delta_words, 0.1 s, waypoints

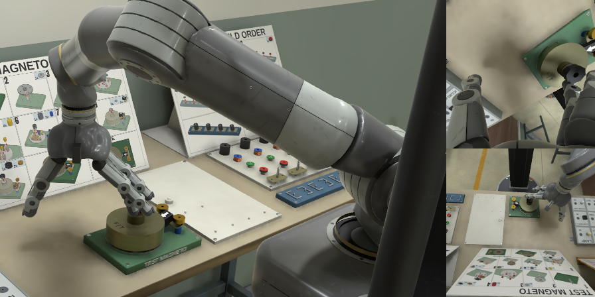R -189 687 1222, 5 100 0, 99 -5 9, 152, tips 0 -93 176, 30 125 157, 0 98 175, -30 124 157. Camera 778, 5 40 91, 99 -11 0

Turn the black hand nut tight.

R left 9 away 25 ccw 2t500501500i500500500m500490504r500499501
